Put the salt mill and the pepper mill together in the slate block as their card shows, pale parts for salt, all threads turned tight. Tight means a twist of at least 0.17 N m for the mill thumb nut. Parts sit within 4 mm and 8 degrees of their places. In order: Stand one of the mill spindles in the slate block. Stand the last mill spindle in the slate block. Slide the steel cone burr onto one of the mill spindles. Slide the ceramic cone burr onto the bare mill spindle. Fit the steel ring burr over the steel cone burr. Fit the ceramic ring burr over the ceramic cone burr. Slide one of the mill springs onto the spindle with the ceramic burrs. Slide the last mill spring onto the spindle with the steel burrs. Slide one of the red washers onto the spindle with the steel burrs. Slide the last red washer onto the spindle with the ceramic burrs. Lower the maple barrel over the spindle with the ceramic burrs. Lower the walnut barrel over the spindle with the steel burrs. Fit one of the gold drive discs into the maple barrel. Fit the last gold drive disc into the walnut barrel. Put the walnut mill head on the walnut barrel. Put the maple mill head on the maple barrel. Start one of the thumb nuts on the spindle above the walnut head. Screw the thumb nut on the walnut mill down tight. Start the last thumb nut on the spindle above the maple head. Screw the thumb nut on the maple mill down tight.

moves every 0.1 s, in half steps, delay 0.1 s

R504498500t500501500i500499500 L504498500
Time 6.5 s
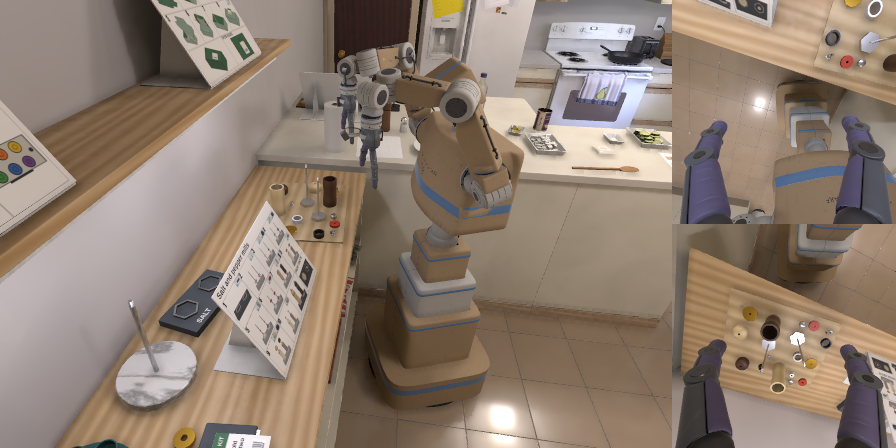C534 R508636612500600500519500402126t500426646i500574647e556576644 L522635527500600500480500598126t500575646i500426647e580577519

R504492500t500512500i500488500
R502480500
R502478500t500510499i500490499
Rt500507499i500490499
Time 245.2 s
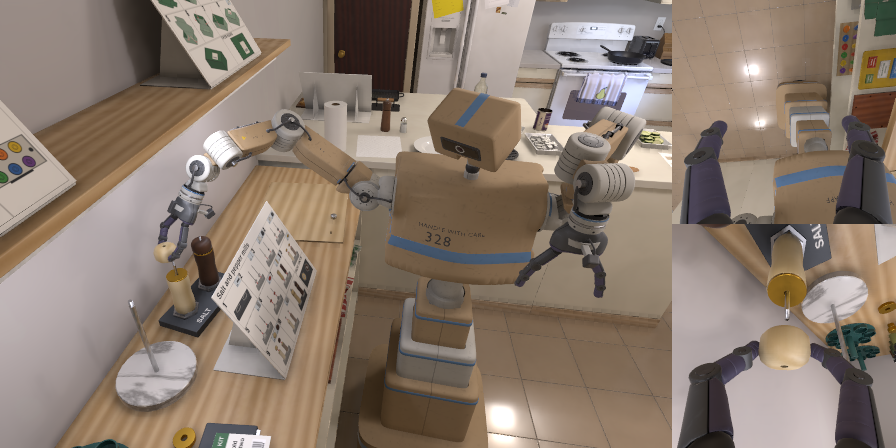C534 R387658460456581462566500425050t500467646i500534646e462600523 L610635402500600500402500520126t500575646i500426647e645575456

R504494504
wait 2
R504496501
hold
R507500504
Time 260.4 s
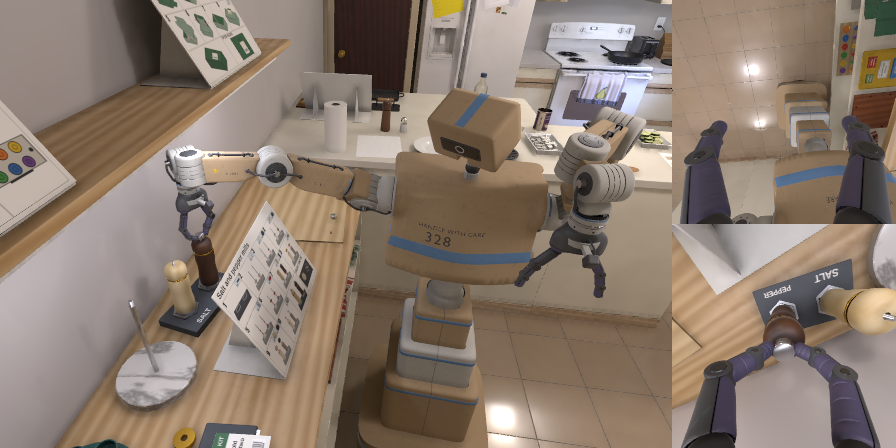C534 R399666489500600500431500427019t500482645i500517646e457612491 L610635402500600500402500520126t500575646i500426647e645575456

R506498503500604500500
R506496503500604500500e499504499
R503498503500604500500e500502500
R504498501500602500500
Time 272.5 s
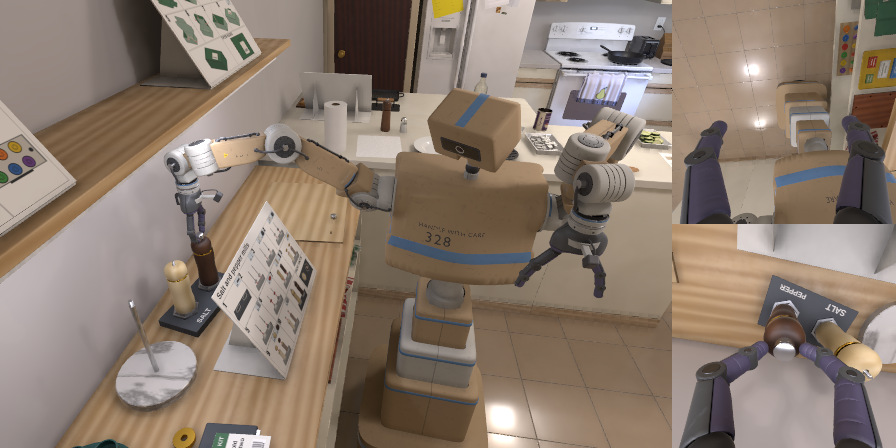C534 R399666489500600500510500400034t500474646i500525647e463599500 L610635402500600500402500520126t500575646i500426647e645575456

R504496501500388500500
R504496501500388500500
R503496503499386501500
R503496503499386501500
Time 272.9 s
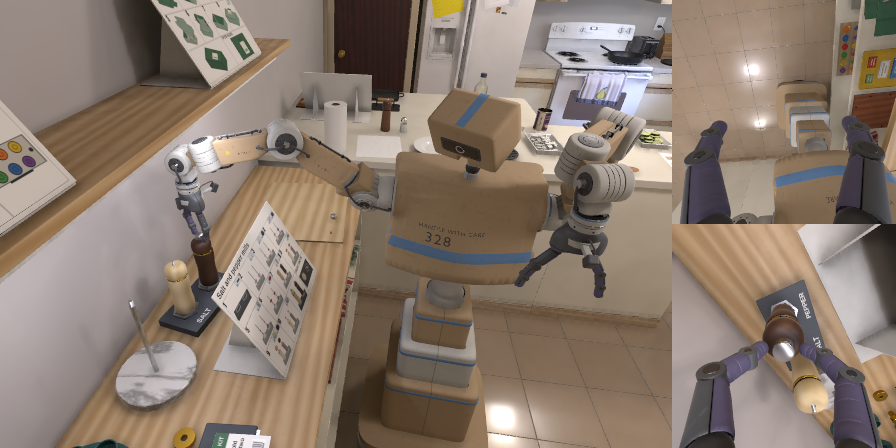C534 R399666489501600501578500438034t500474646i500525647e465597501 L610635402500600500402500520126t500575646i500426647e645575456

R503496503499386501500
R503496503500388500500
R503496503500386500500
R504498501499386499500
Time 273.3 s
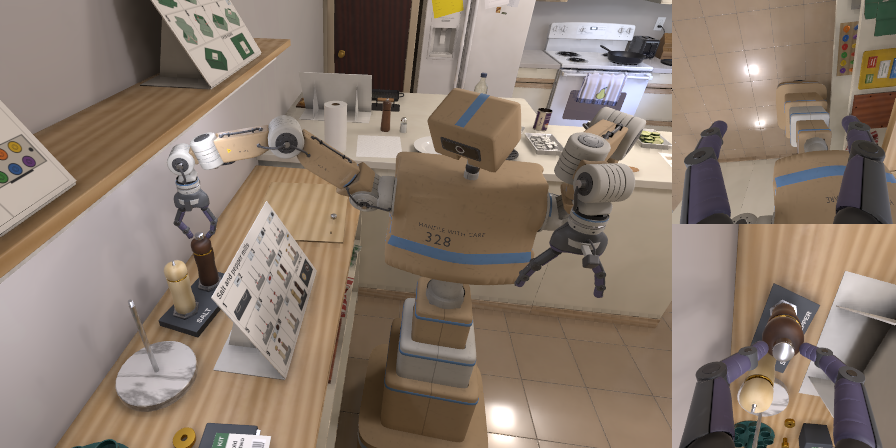C534 R399666490500600500599500514034t500474646i500525647e465596501 L610635402500600500402500520126t500575646i500426647e645575456

R504498501497386500500
R503498503499388501500
R503496503499390501500
R503496503500406500500
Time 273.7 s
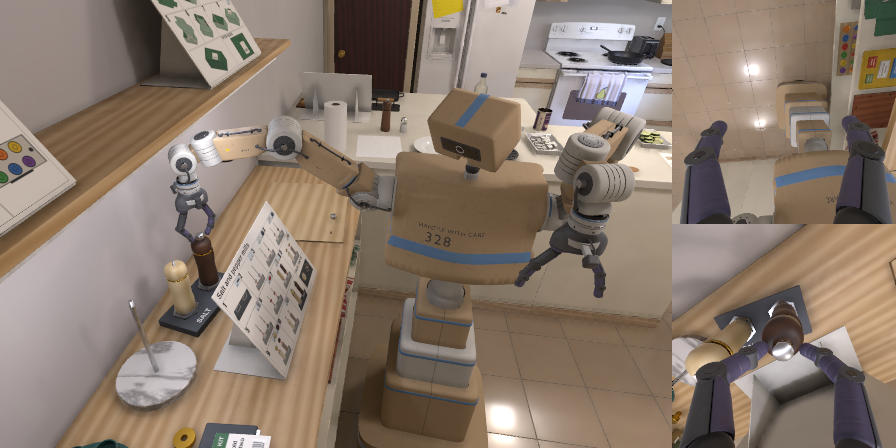C534 R399666490500600500558500582034t500474646i500525647e465596501 L610635402500600500402500520126t500575646i500426647e645575456

R503496503500426500500
R503496500500456500500
hold
R504496501499498499500
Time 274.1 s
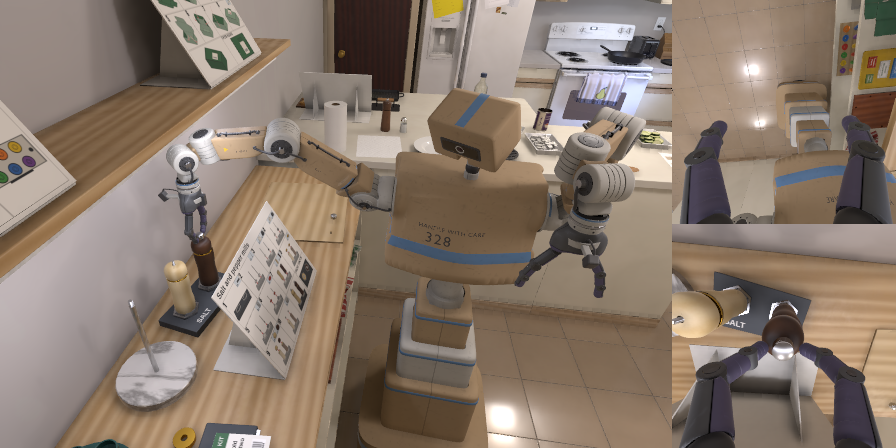C534 R399666490500600501508499600034t500474646i500525647e463598501 L610635402500600500402500520126t500575646i500426647e645575456

hold
hold
R503498503t500504500i500495500
hold
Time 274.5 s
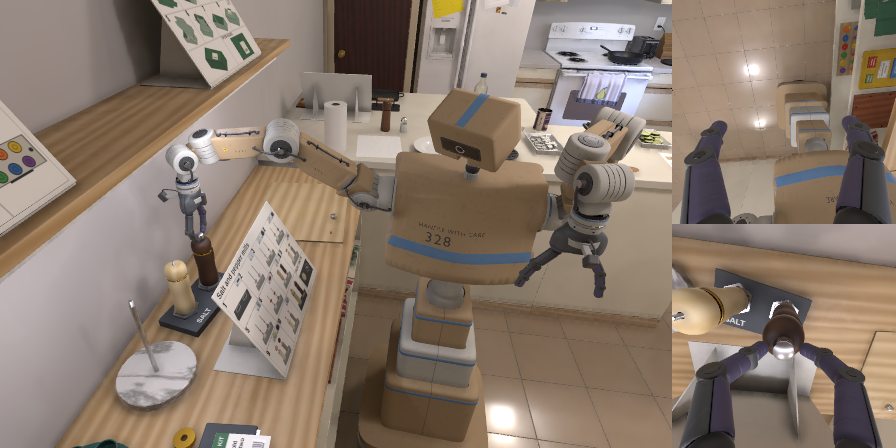C534 R399666489500600500507500600034t500474646i500525647e463598502 L610635402500600500402500520126t500575646i500426647e645575456

Rt500504500i500495500
R501496501t500504500i500495500
Rt500504500i500495500
Rt500504500i500495500
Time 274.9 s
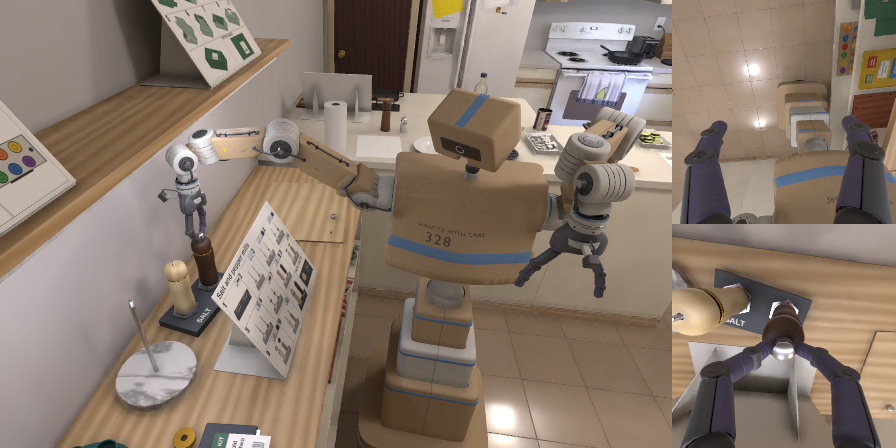C534 R398666489500600500507500600024t500479646i500520647e463599502 L610635402500600500402500520126t500575646i500426647e645575456

Rt500499500i500499500
Rt500503499i500493498
Rt500508497i500487495
Rt500511496i500484493
R504496501500502500500
R504496501500514500500t500511496i500484494
R504496501499532501500
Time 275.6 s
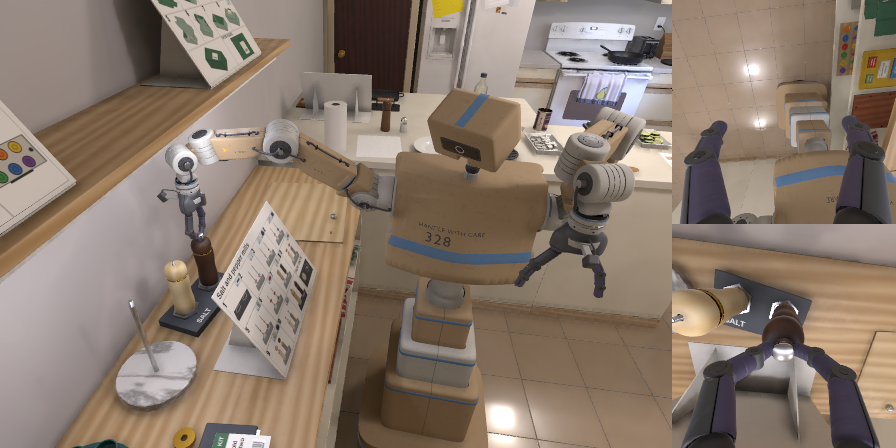C534 R398666490501600500508500600018t500481645i500516646e463599502 L610635402500600500402500520126t500575646i500426647e645575456

R504496501499554501500
R504496501501572501500
R503496503500588500500
R503496503500604500500
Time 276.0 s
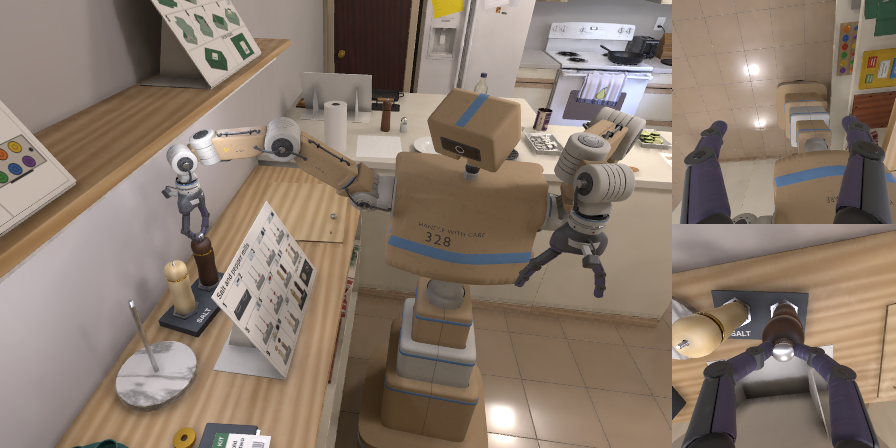C534 R398666489500600500541500591018t500482645i500516646e464597502 L610635402500600500402500520126t500575646i500426647e645575456

R504496501500608500500
R503496500501612501500
R501496501501610501500
R503496503500610500500
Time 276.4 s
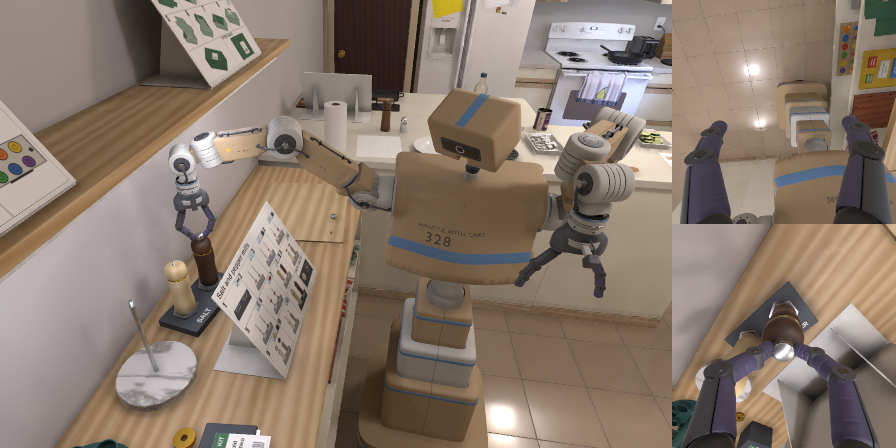C534 R398666489500600500592500539018t500482645i500516646e465596501 L610635402500600500402500520126t500575646i500426647e645575456

R503496503500612500500
R503496503500610500500
R504496501500610500500
R504496501500610500500
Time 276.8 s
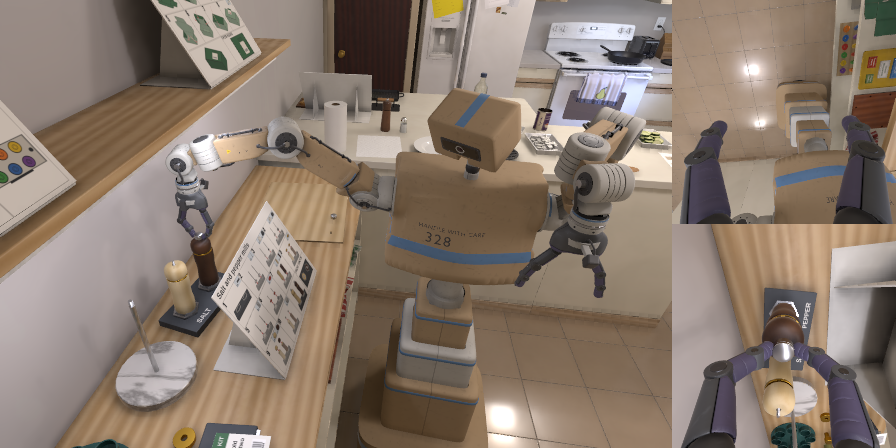C534 R398666490500600500593500462018t500482645i500516646e465596501 L610635402500600500402500520126t500575646i500426647e645575456

R503496503503610500500
R503496503501610499500
R501496501500610500500
R503496503500612500500
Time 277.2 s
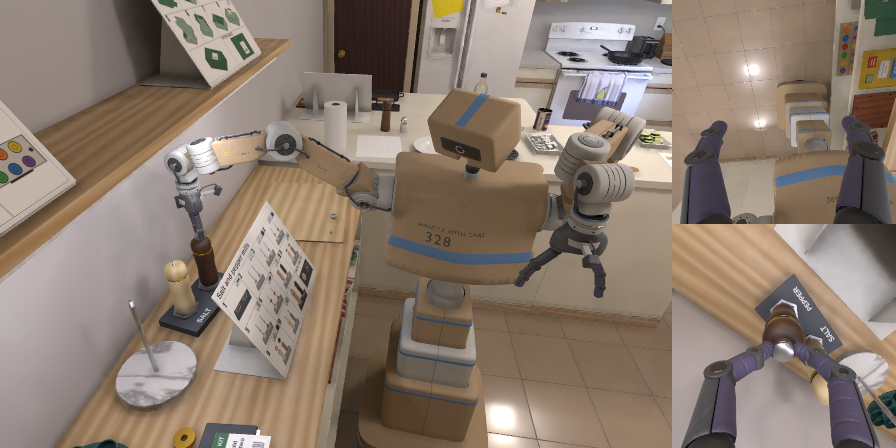C534 R398666490500600500540500408018t500482645i500516646e463598500 L610635402500600500402500520126t500575646i500426647e645575456

R504496501500610500500
R504496501501610499500
R504496501501610499500e488526480
R503498503500610500500
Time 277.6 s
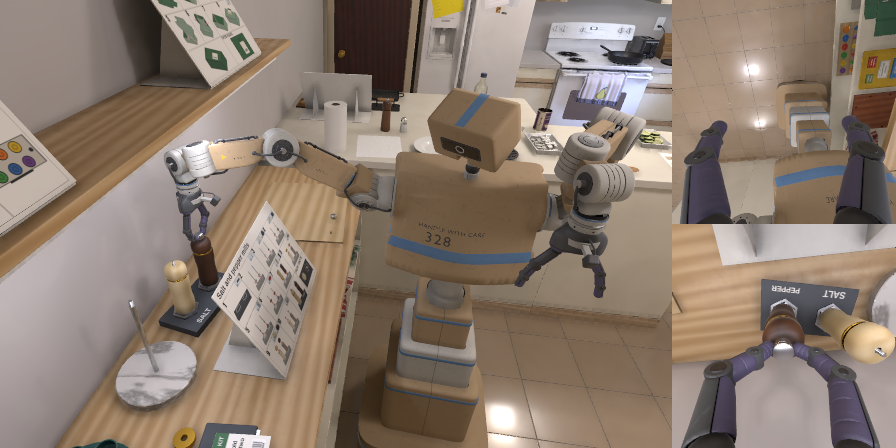C534 R398666489500600500463500407018t500482645i500516646e461602498 L610635402500600500402500520126t500575646i500426647e645575456

R506496503500610500500
R506496503500610500500
R504498501500612500500
R503498503500610500500
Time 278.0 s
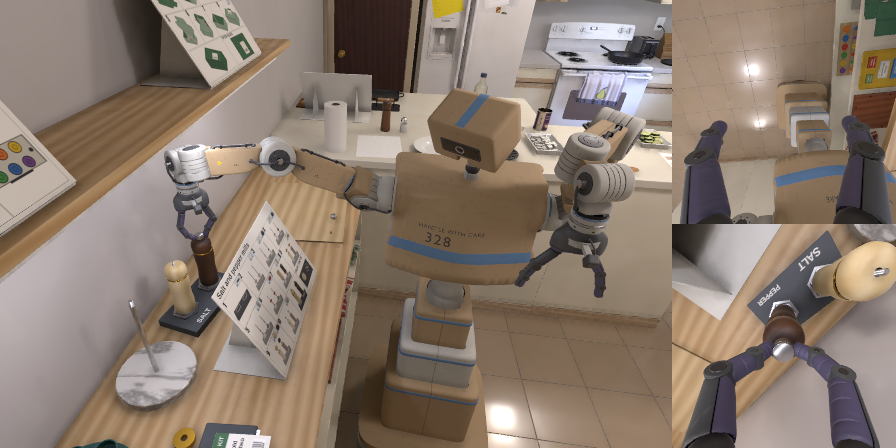C534 R398666490500600500413500452018t500482645i500516646e459607494 L610635402500600500402500520126t500575646i500426647e645575456

R504496504501612499500
R504496504501608499500
R506498503500588500500
R506496503500566500500
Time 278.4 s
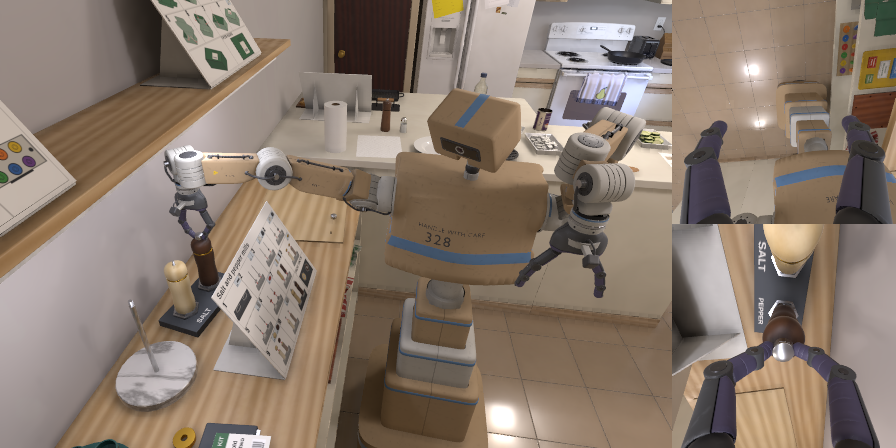C534 R398666489500600500407500536018t500482645i500516646e457614491 L610635402500600500402500520126t500575646i500426647e645575456

R506496503500538500500
hold
hold
Rt500508498i500488496
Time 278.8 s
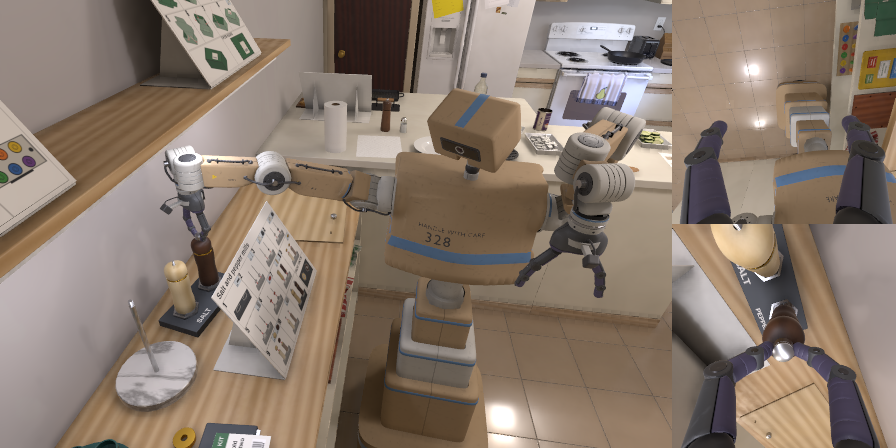C534 R398667490500600500423500563018t500482645i500516646e456616490 L610635402500600500402500520126t500575646i500426647e645575456

Rt500503499i500496499
Rt500499500i500501500
R504498501500496500500t500497500i500503500
R504498501500474500500t500495500i500505500
R506496503500444500500t500493500i500509500
R506496503499416501500t500496500i500507500e503488506
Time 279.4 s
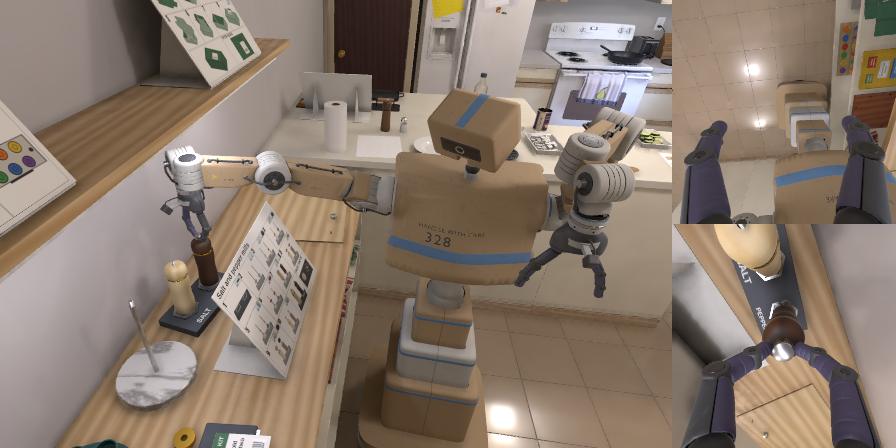C534 R398667489500600500419500558024t500478646i500519647e456615490 L610635402500600500402500520126t500575646i500426647e645575456

R503496503499398501500i500504500
R503498503500386500500
R504496501500386500500
R506496503500388500500
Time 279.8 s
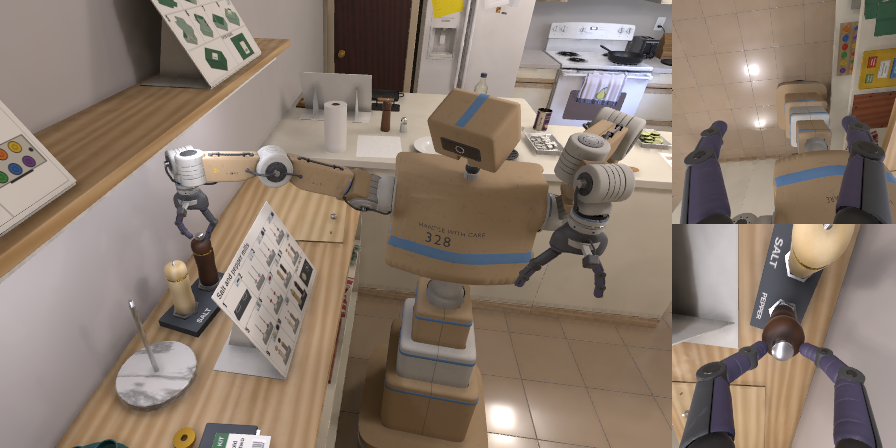C534 R398667490500600500400500494035t500474646i500525647e458611492 L610635402500600500402500520126t500575646i500426647e645575456

R506496503500388500500
R504496501500386500500
R504496501499386501500
R503496503499384501500
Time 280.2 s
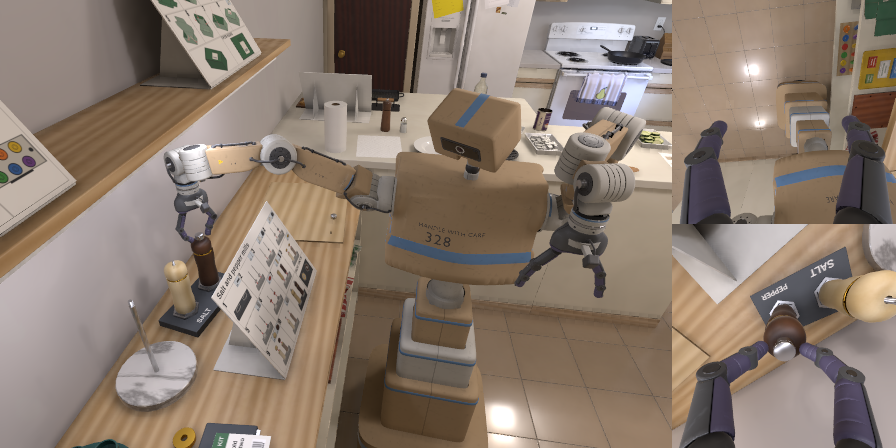C534 R398667489501600500434501424035t500474646i500525647e460605496 L610635402500600500402500520126t500575646i500426647e645575456

R503496503499384501500
R503496503500386500500
R504496501500388500500
R504496501500386500500
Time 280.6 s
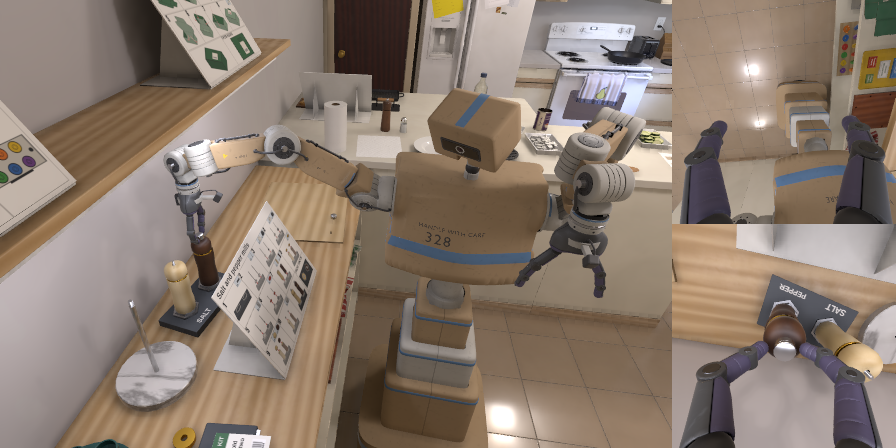C534 R398667490500600500510500400035t500474646i500525647e462600499 L610635402500600500402500520126t500575646i500426647e645575456

R504496501499386501500
R503496503499390501500
R503496503499388501500
R503496503499386501500
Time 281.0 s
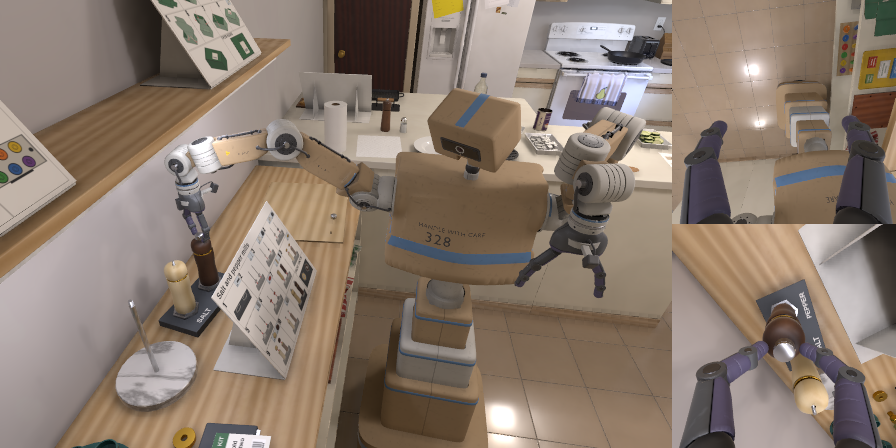C534 R398667490500600500579500438035t500474646i500525647e464597501 L610635402500600500402500520126t500575646i500426647e645575456

R503496500499388501500
R503496500500388500500
R503496503500386500500
R503496503500386500500
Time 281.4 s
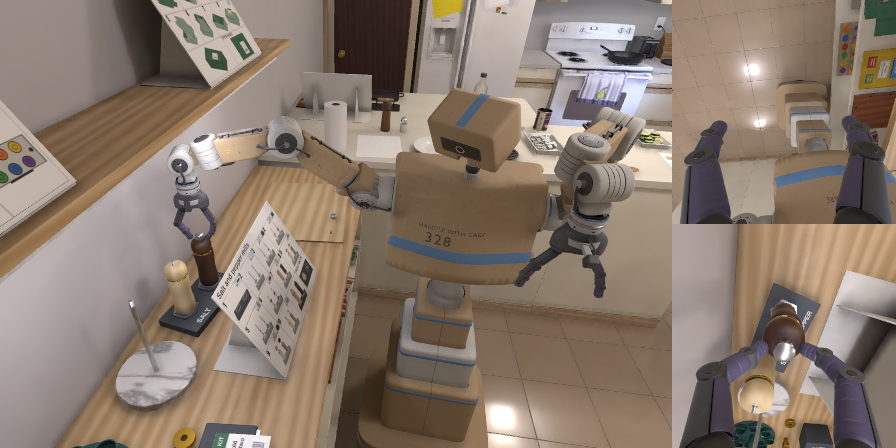C534 R398667489500600500599500514035t500474646i500525647e465596501 L610635402500600500402500520126t500575646i500426647e645575456

R503496503499386501500
R503496503499388501500
R503496503499388499500
R504498501499404499500
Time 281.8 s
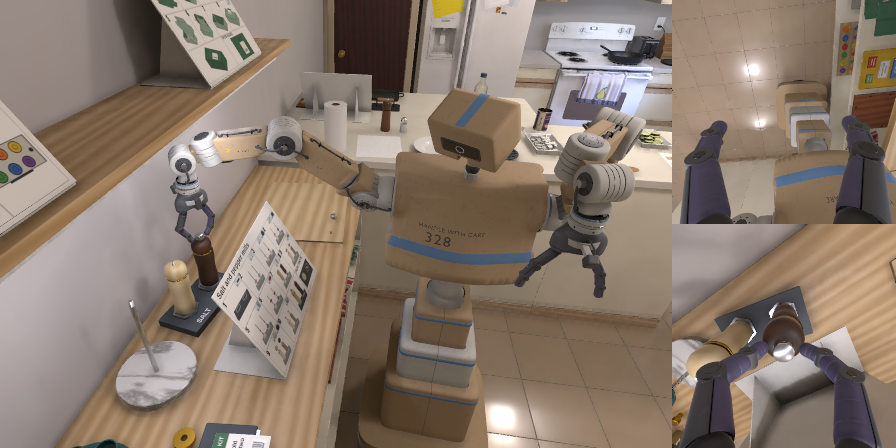C534 R398666490500600500559500581035t500474646i500525647e465597501 L610635402500600500402500520126t500575646i500426647e645575456

R504498501500424500500
R503498503500456500500
R503496503
hold
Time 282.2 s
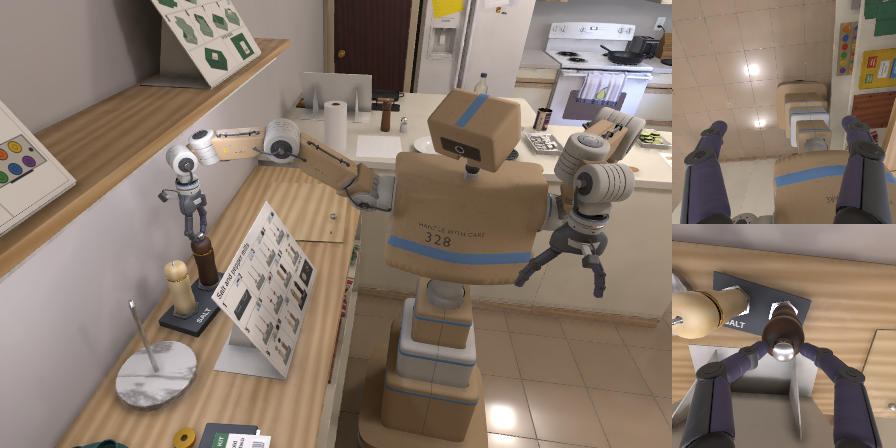C534 R398667490500600501508499600035t500474646i500525647e463598501 L610635402500600500402500520126t500575646i500426647e645575456

R504496501
Rt500505500i500495500
R504496501
R506496503t500505500i500495500
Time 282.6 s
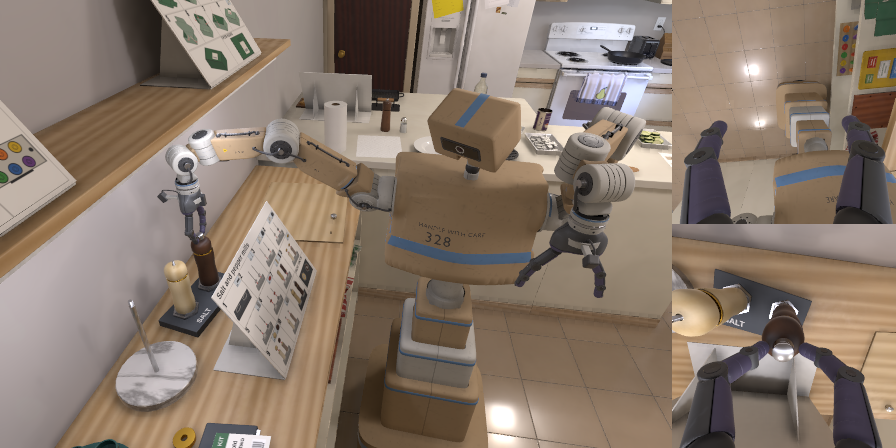C534 R398667490500600500507500600030t500476646i500523647e463599502 L610635402500600500402500520126t500575646i500426647e645575456

Rt500505500i500494500
R504496501t500505500i500495500
Rt500499500i500495500
Rt500502499i500497499
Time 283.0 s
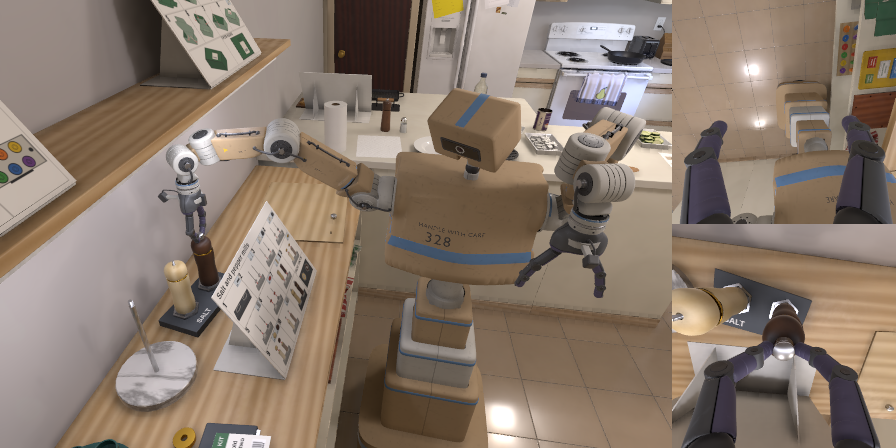C534 R399666489500600500507500600021t500481646i500518647e463598502 L610635402500600500402500520126t500575646i500426647e645575456

Rt500506498i500491497
Rt500512496i500486494
Rt500512496i500484494
R503496503499502501500t500512496i500484494
R503496503499516501500
R504496501500532500500
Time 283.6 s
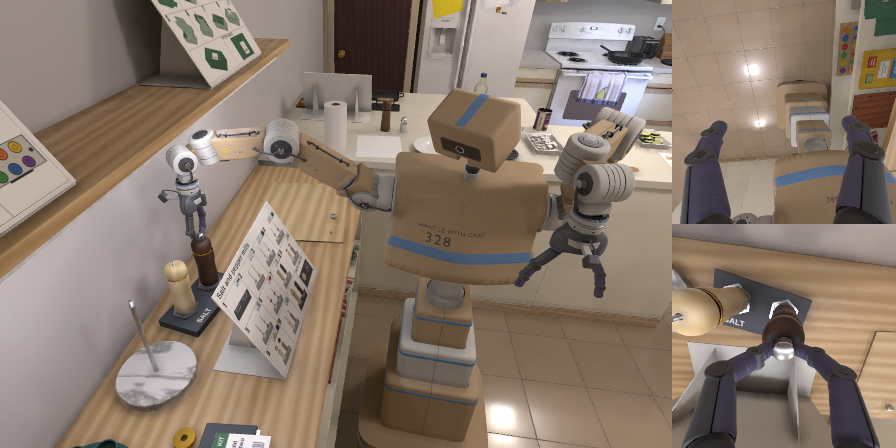C534 R399667489500600500508500600018t500482646i500517646e463598502 L610635402500600500402500520126t500575646i500426647e645575456

R504496501500554500500
R504496501500572500500
R503496503500590500500
R503496503500602500500
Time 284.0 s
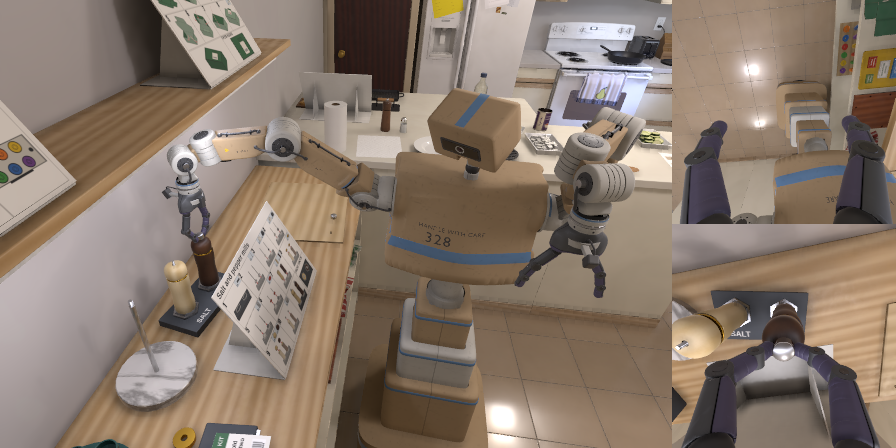C534 R399667489500600500542500591018t500482646i500517646e464597501 L610635402500600500402500520126t500575646i500426647e645575456

R503496503501610501500
R504496501501612501500
R504496501500610500500
R504496501500610500500
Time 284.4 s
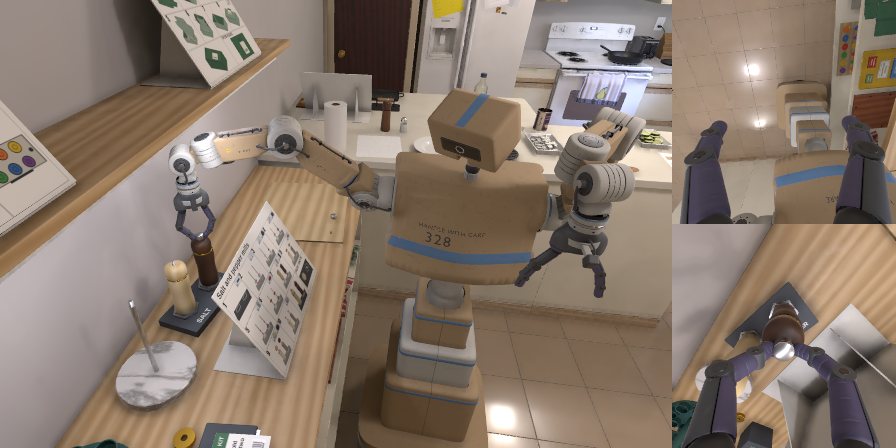C534 R399667490500600500592500539018t500482646i500517646e465596501 L610635402500600500402500520126t500575646i500426647e645575456

R503496503500610500500
R503496503501610501500
R503496503500610500500
R504496501501612499500
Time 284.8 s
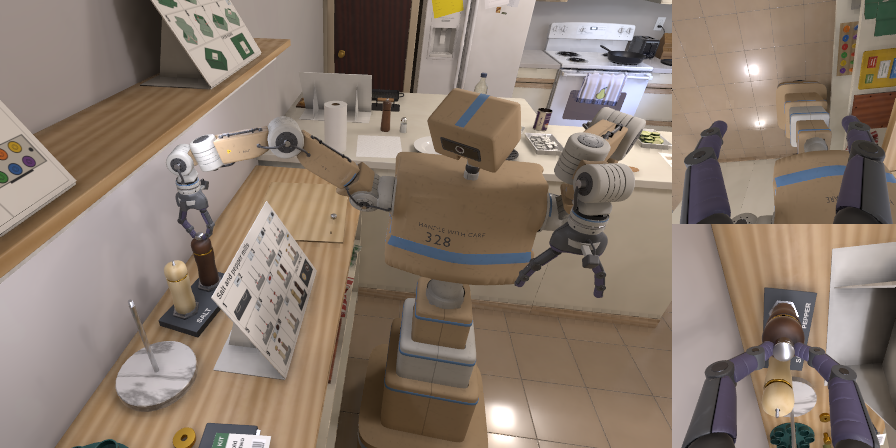C534 R399667490500600500593500463018t500482646i500517647e465596501 L610635402500600500402500520126t500575646i500426647e645575456

R504496501501610499500
R503496503500610500500
R503496503500612500500
R503496503500612500500
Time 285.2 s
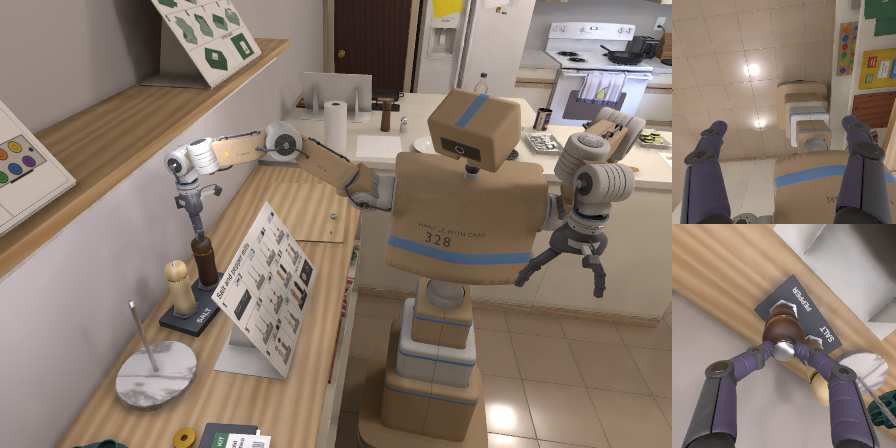C534 R399667489500600500540500408018t500482646i500517647e463598500 L610635402500600500402500520126t500575646i500426647e645575456

R504498501501610499500
R504496501501608499500e488522483
R504496501500610500500
R504496504501610501500
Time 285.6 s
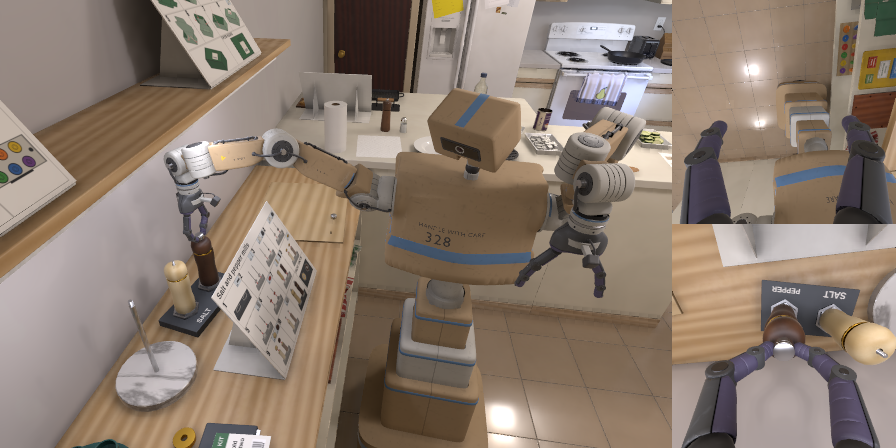C534 R398667489500600500463500407018t500482646i500517647e461602498 L610635402500600500402500520126t500575646i500426647e645575456

R504496504500610500500
R504496501500610500500
R504498501500612500500
R506498503500612500500
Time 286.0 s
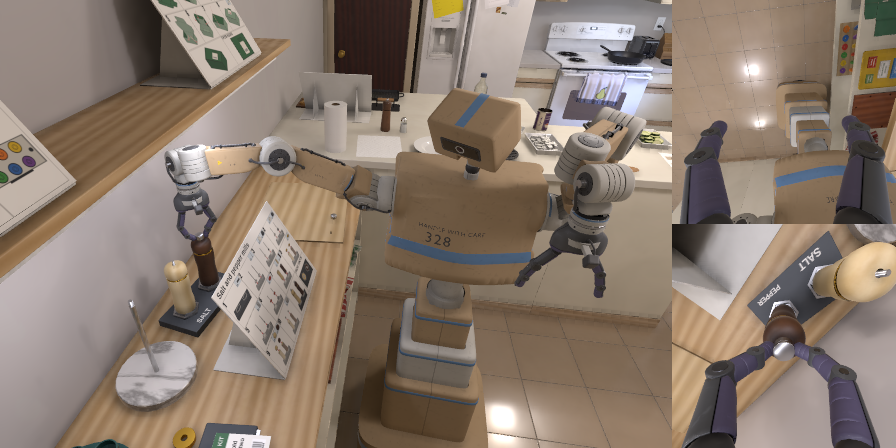C534 R398667489500600500409500459018t500482646i500517647e459607494 L610635402500600500402500520126t500575646i500426647e645575456

R506496503500610500500
R504496501500606500500
R504498501500590500500
R506498503500570500500
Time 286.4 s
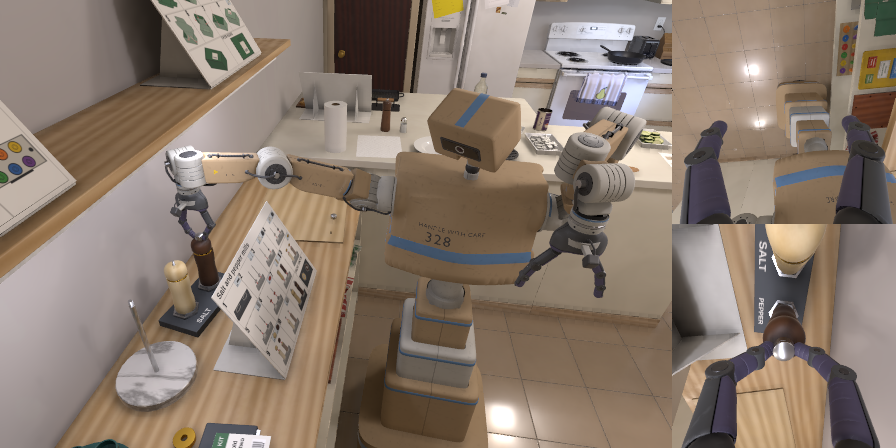C534 R398667489500600500406500535018t500482646i500517647e457613491 L610635402500600500402500520126t500575646i500426647e645575456

R506496503499540499500
hold
hold
hold
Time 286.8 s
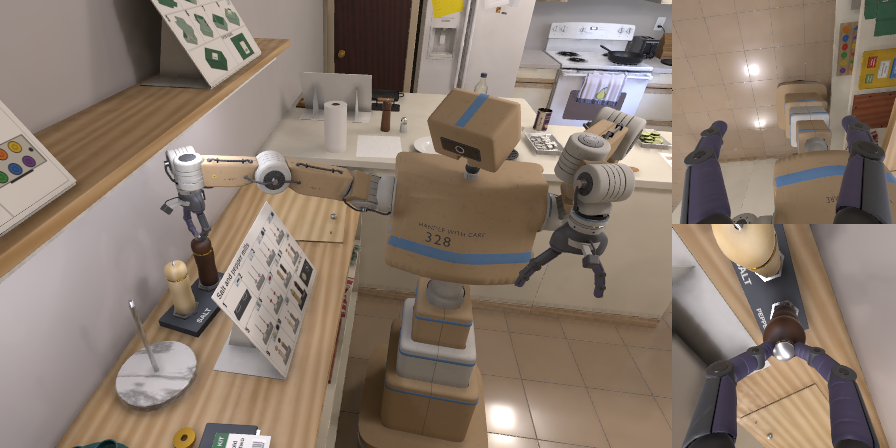C534 R398667489500600500423500564018t500482646i500517647e456615490 L610635402500600500402500520126t500575646i500426647e645575456

Rt500505498i500491497
R504496501500498500500t500499500i500499500
Rt500498500i500502500
R506498503500496500500t500496500i500504500
R504498504500474500500t500493500i500508500e499504499
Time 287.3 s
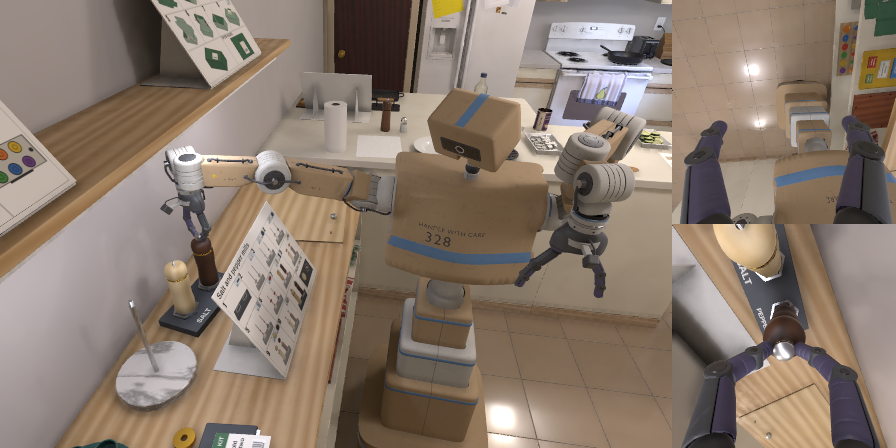C534 R398667489500600500422500563022t500480646i500519647e456615490 L610635402500600500402500520126t500575646i500426647e645575456

R503496503500446500500i500508500
R503496503499418501500t500497500i500505500
R504496501499398501500i500501500
R506496503500386500500
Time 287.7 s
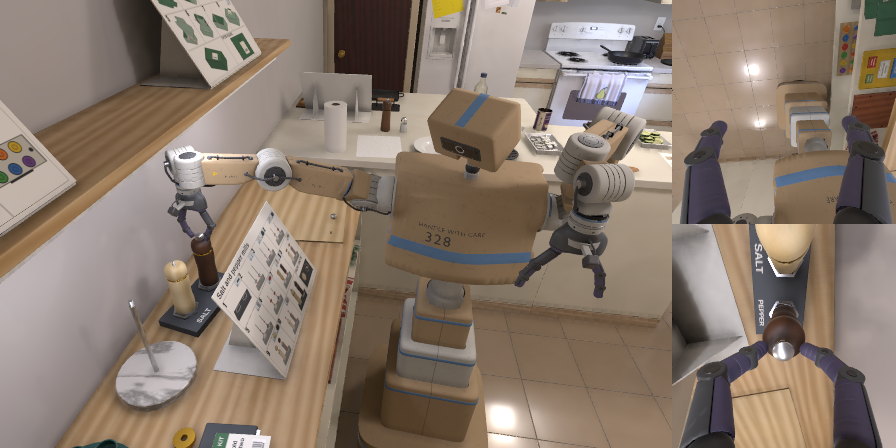C534 R398667490500600500403500524035t500474646i500526647e457614491 L610635402500600500402500520126t500575646i500426647e645575456

R506496503500386500500
R504496501499386501500
R504496501499388501500
R504496501501386501500
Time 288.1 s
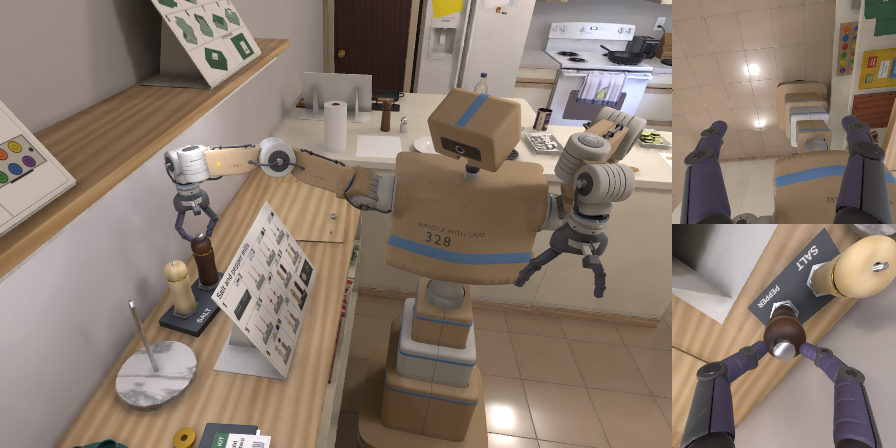C534 R398667489500600500415500448035t500474646i500525647e459607495 L610635402500600500402500520126t500575646i500426647e645575456

R504496501501384501500
R503496503499386501500
R504496504499386499500
R503496503500388500500
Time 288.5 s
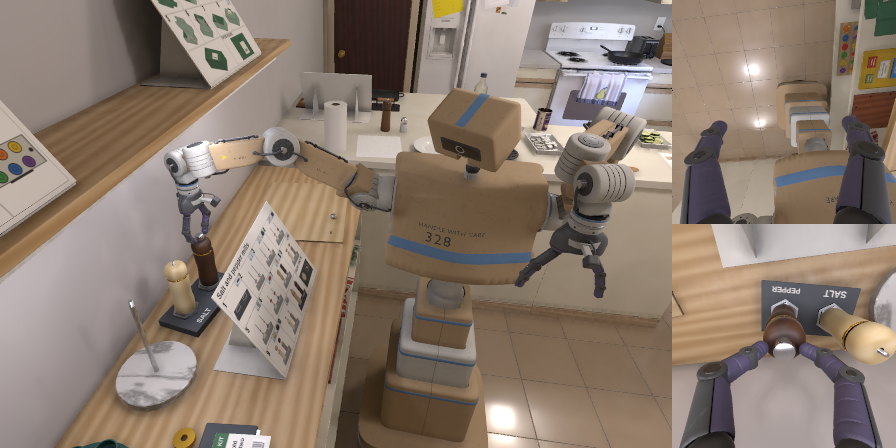C534 R399667489500600500480500402035t500474646i500525647e462601499 L610635402500600500402500520126t500575646i500426647e645575456

R504496501499386501500
R504498501499388501500
R503496503499386501500
R503496503500386500500
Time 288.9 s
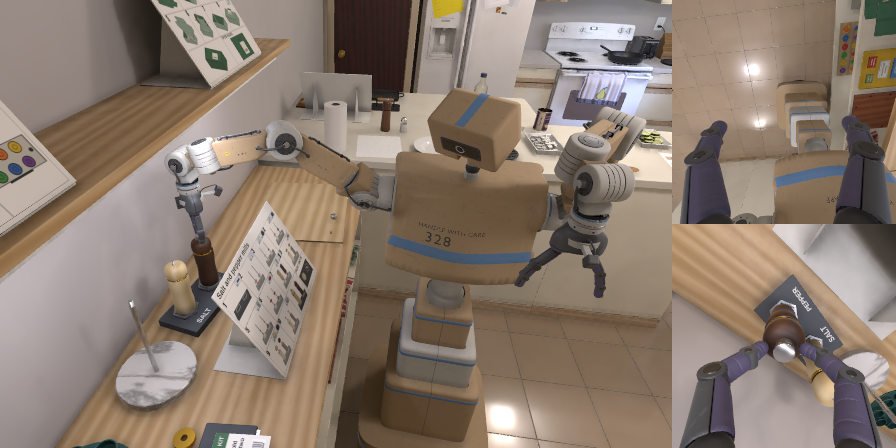C534 R399667489500600500557500418035t500474646i500525647e464598501 L610635402500600500402500520126t500575646i500426647e645575456

R504496501500388500500
R504496501499386501500
R501496501499386501500
R503496503499388501500
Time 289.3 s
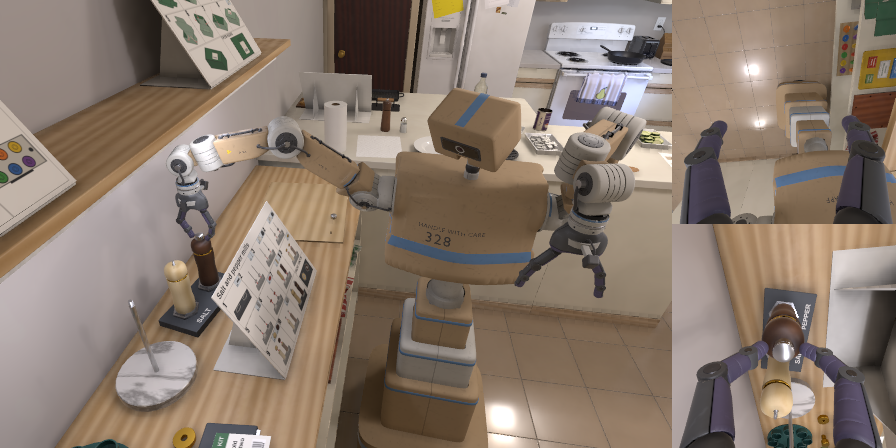C534 R399667489500600500599500484035t500474646i500525647e465596501 L610635402500600500402500520126t500575646i500426647e645575456

R503496503500388500500
R504496501500386500500
R504496501500388500500
R503496503497388500500
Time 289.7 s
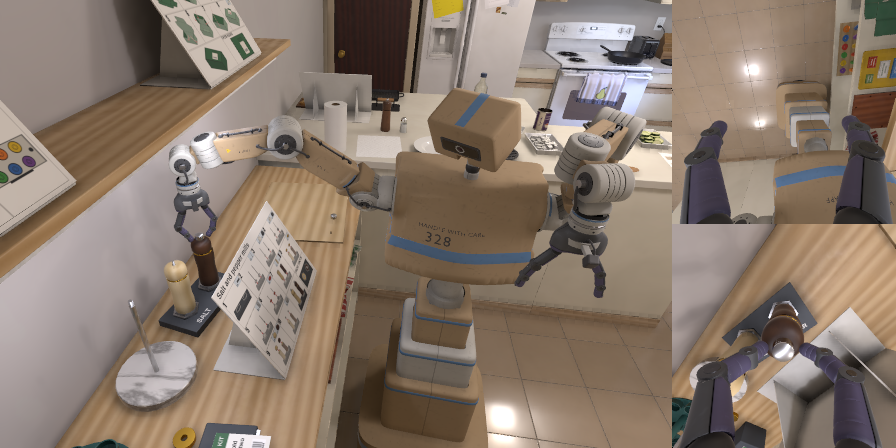C534 R399667489500600501580500560035t500474646i500525647e465596501 L610635402500600500402500520126t500575646i500426647e645575456

R503498503499390499500
R503498503500404500500
R503496500500424500500
R504496501497456500500
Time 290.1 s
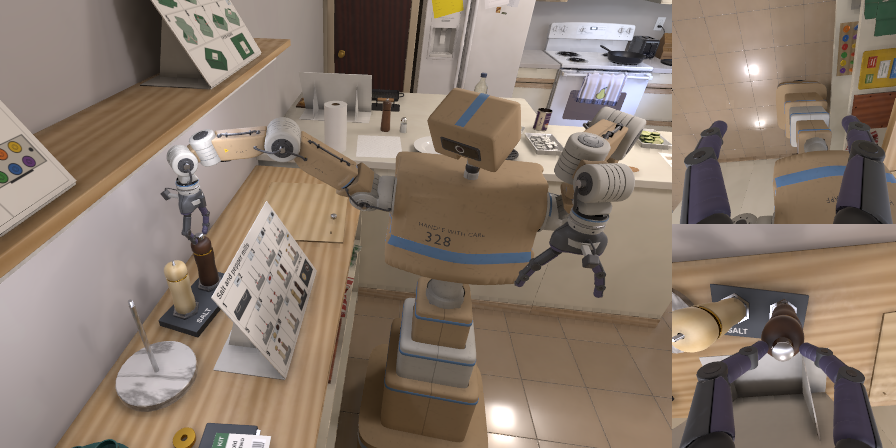C534 R399667490500600501520499598035t500474646i500525647e464597501 L610635402500600500402500520126t500575646i500426647e645575456

hold
R503498503
hold
hold
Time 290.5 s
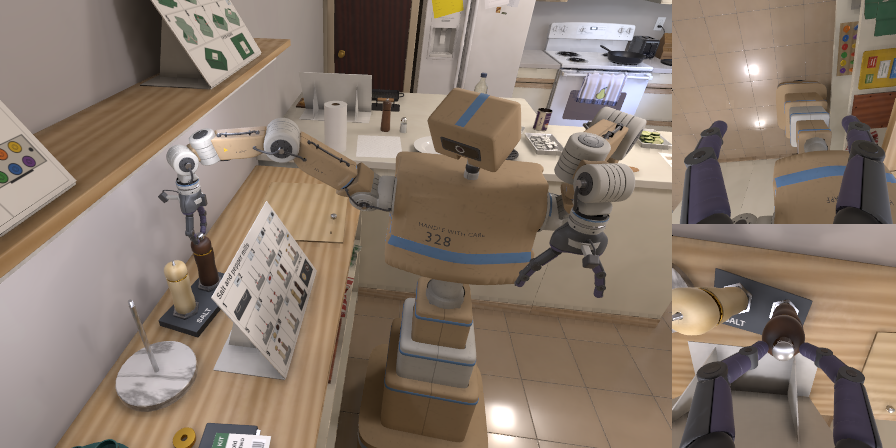C534 R399667489500600500507500600035t500474646i500525647e463598502 L610635402500600500402500520126t500575646i500426647e645575456

Rt500505500i500494500
hold
R503494503t500505500i500494500
Rt500505500i500494500
Rt500505500i500494500
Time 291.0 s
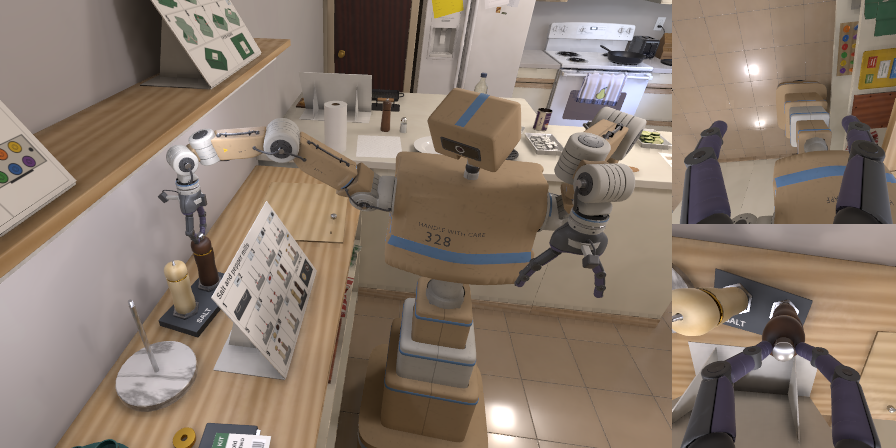C534 R399667489500600500508500600025t500479646i500520647e463598502 L610635402500600500402500520126t500575646i500426647e645575456

Rt500500499i500497500
Rt500505498i500493497
Rt500509496i500487494
R503498500501502501500t500513496i500483493
R503496500501516501500
